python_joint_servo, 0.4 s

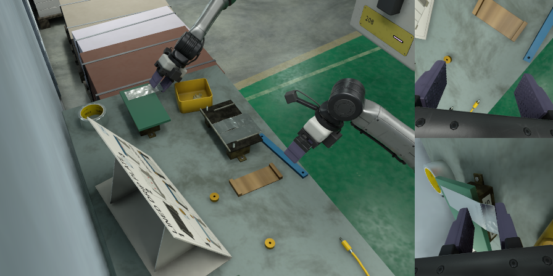R joints 79 41 -103 71 -132 35 -32, 734 -323 938, 71 1 -71, -71 0 -71, 32. L joints 55 46 -43 112 -115 94 -20, 544 242 1081, 34 -20 -92, -89 -38 -25, 94. Torso joints 387. Base. Camera 1030 737 1806, -29 -63 -72, -90 43 -1
right.servo_j([1.380, 0.711, -1.794, 1.239, -2.298, 0.604, -0.562])
right.gripper.move(0.032)
left.servo_j([0.954, 0.807, -0.747, 1.948, -2.002, 1.644, -0.346])
left.gripper.move(0.094)
torso.move(0.387)
base.move(0.000, 0.000, 0.000)

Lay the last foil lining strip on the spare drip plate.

right.servo_j([1.406, 0.735, -1.787, 1.288, -2.290, 0.638, -0.565])
right.gripper.move(0.012)
